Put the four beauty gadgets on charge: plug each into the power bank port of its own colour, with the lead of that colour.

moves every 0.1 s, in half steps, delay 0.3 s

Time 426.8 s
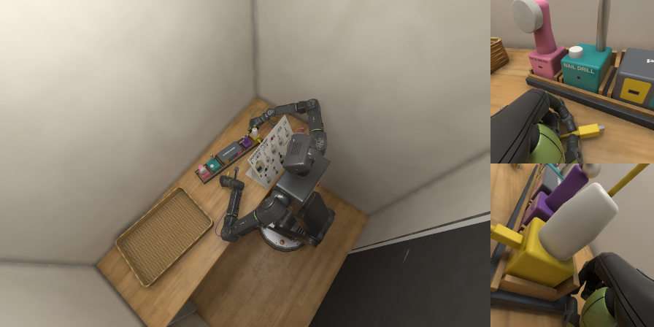C563 R492852502473596504408476470000t517537607i519557608m507543575r490540566l479539559e592780491 L445858408504585553599502489000t517464606i520448608m507455562r489457556l478458551e458818303

L500434486
L502434484502498492500e482468494
L506446488504492480500e484472500
L510466494504488470500e488484504
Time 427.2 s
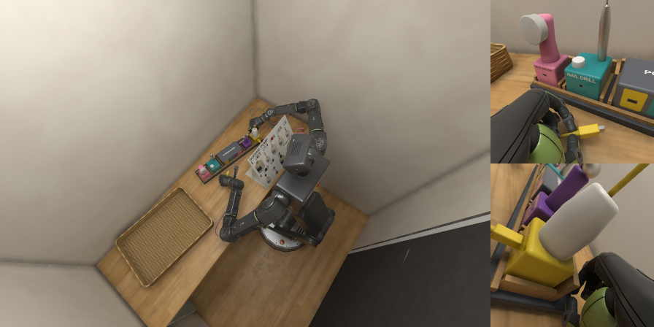C563 R492852502473596504408476470000t517537607i519557608m507543575r490540566l479539559e592780491 L445851407504585553599502489000t517464606i520448608m507455562r489457556l478458551e457816302

L512482500504488466500
L512492502506488464500
L514496502506486464500
L514498500506486466500
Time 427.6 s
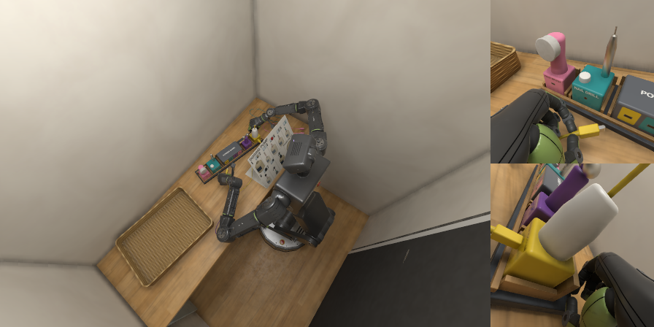C563 R492851502473596504408476470000t517537607i519557608m507543575r490540566l479539559e592780491 L447840405512583555599489494000t517464606i520448608m507455562r489457556l478458551e454810301

L514496502506486466500
L514496502506488466500
L514498502506488466500
L514498502506486464500
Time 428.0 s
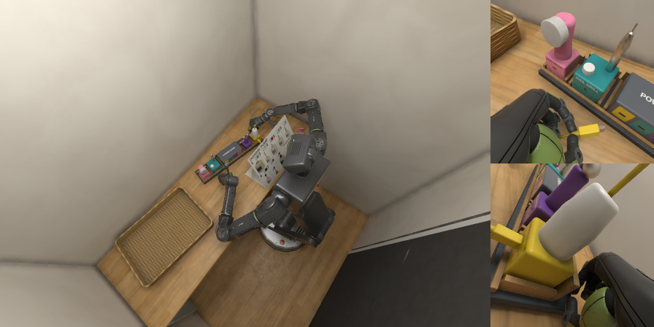C563 R492852502473596504408476470000t517537607i519557608m507543575r490540566l479539559e592780491 L450839406527575560593464502000t517464606i520448608m507455562r489457556l478458551e454811302

L516496502506486464500
L516498500506488466500
L514498500506488466500
L514498500506486466500
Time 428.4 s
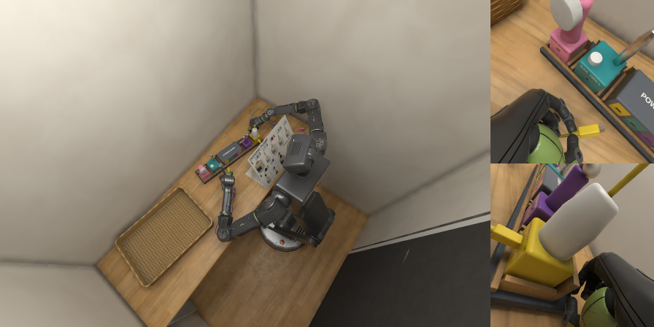C563 R492852502473596504408476470000t517537607i519557608m507543575r490540566l479539559e592780491 L453838407539563567580441509000t517464606i520448608m507455562r489457556l478458551e454812303

L516498502506486466500
L516498502506488466500e506504494
L516498502506488464500
L516498500506486464500
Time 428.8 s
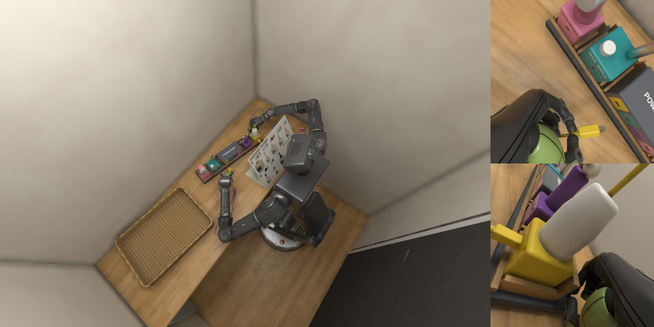C563 R492852502473596504408476470000t517537607i519557608m507543575r490540566l479539559e592780491 L456837408547549574561422513000t517464606i520448608m507455562r489457556l478458551e456814302

L516500500506486466500
L516498502506488466500
L518498502506488466500
L518498502506486466500
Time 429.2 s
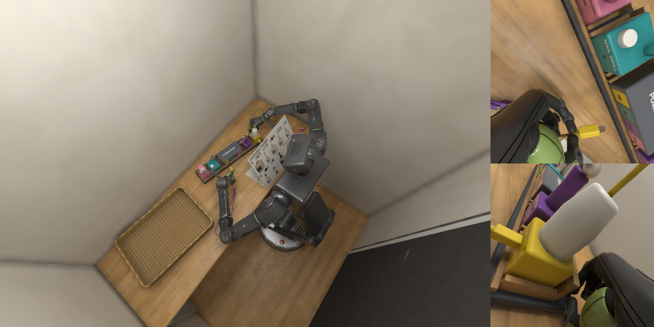C563 R492852502473596504408476470000t517537607i519557608m507543575r490540566l479539559e592780491 L460837409550533580537408515000t517464606i520448608m507455562r489457556l478458551e458816300

L518498502506488466500
L516498502506488468500
L514498500504490472500
L510498500504492480500
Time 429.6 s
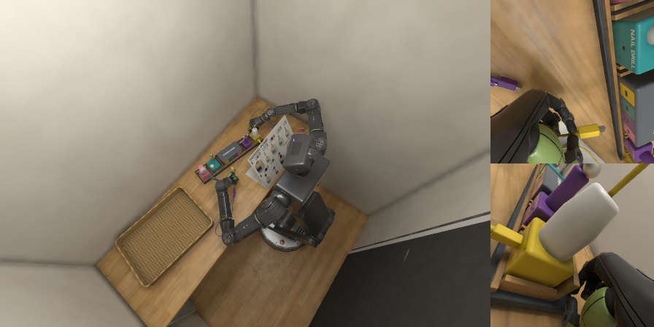C563 R492852502473596504408476470000t517537607i519557608m507543575r490540566l479539559e592780491 L463836410548517586511401513000t517464606i520448608m507455562r489457556l478458551e460819299

L508498498502496488500
L506498498502498494500
hold
hold
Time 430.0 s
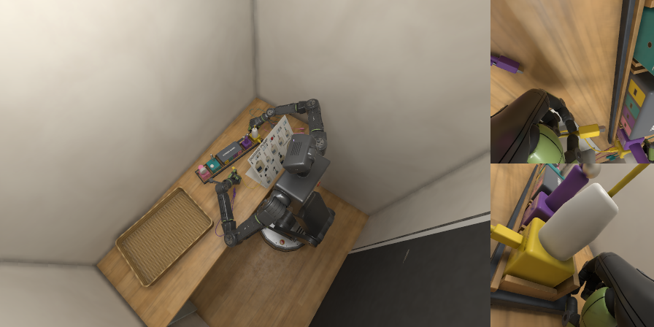C563 R492852502473596504408476470000t517537607i519557608m507543575r490540566l479539559e592780491 L466835410543504590490401510000t517464606i520449608m507455562r489457556l478458551e463821297

L500498498500500500500
hold
L500502502
L496506506498498500500
L490518516496496500500
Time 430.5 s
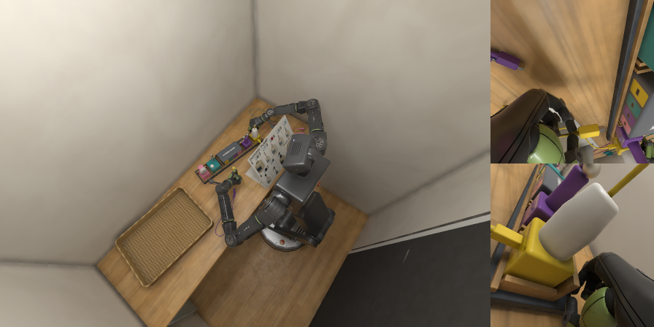C563 R492852502473596504408476470000t517537607i519557608m507543575r490540566l479539559e592780491 L466835410542502591487401509000t517464606i520449608m507455562r489457556l478458551e464822297

L484530528496494500500
L478538536494494500500
L474542542494492502500
L474534540494494502500
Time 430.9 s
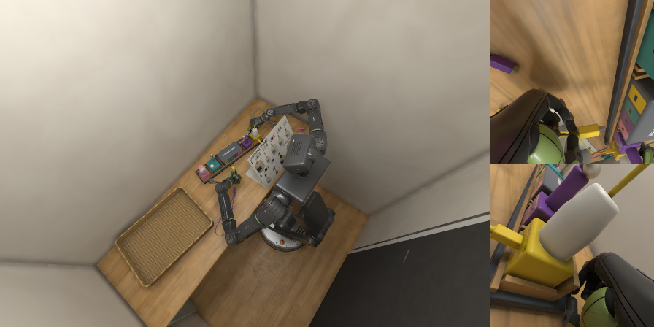C563 R492851502473596504408476470000t517537607i519557608m507543575r490540566l479539559e592780491 L465838413540504591486401510000t517464606i520449608m507455562r489457556l478458551e464823299

L478518532t501491496i500509495
L484504520t502489495i501510494
L492500510
L496498504t502488494i501511493
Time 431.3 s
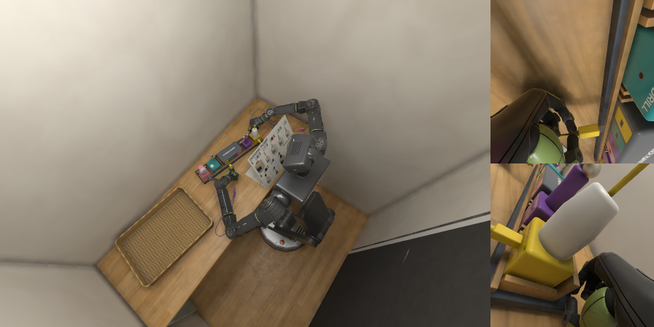C563 R492852502473596504408476470000t517537607i519557608m507543575r490540566l479539559e592780491 L459847422537508593487402514000t517464606i521449608m507455562r489457556l478458551e463826309

L498498500
hold
hold
L496496500502498502500
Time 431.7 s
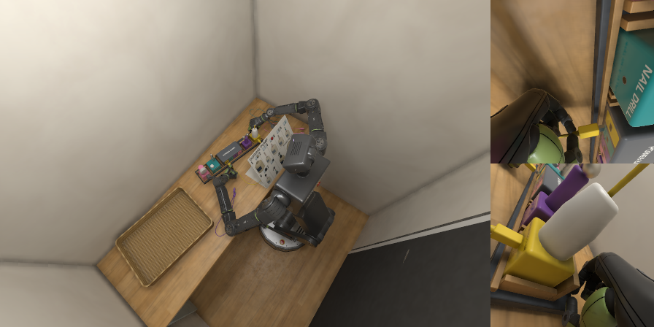C563 R492852502473596504408476470000t517537607i519557608m507543575r490540566l479539559e592780491 L457847425537508593487402514000t517464606i519449608m507455562r489457556l478458551e462827313

L492494502502498504500
L492496502
L494498504500500502500
L496498504
L496496504
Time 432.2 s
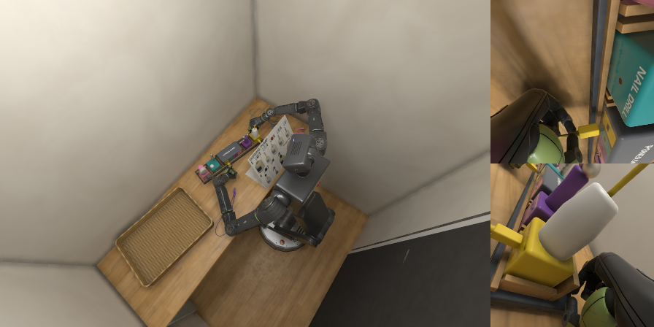C563 R492852502473596504408476470000t517537607i519557608m507543575r490540566l479539559e592780491 L456847425536508593488402513000t517464606i519449608m507455562r489457556l478458551e462826313

L496496506
L494496506t503487493i503512492
Lt503486492i503513491
Lt503485491i503514490
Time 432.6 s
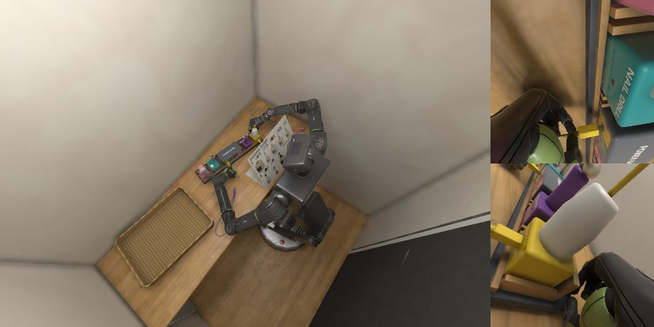C563 R492852502473596504408476470000t517537607i519557608m507543575r490540566l479539559e592780491 L455847426536509593489402513000t517463606i519449608m507455562r489457556l478458551e462826314

hold
hold
L494496506t503485492
L492496510
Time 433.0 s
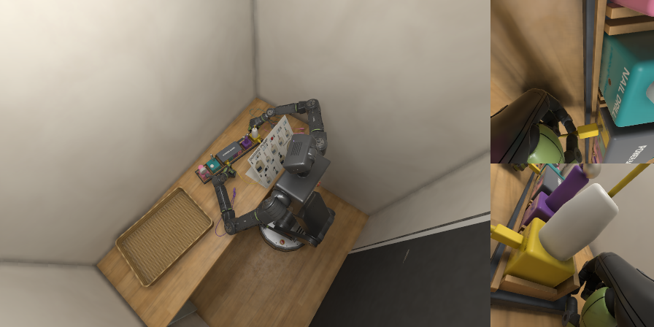C563 R492851502473596504408476470000t517537607i519557608m507543575r490540566l479539559e592780491 L454847427536509593489402513000t516463606i519449608m507455562r489457556l478458551e462826315

L490496510
L488494512
L486494514
L486494514
